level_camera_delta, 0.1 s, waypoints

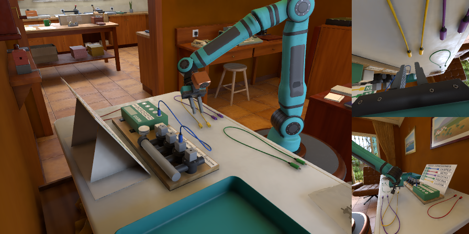R 97 490 1020, 20 70 -68, 96 -1 27, 24. Camera 558, 0 46 89, 100 1 0

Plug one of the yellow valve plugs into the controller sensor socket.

R501506499500500500501
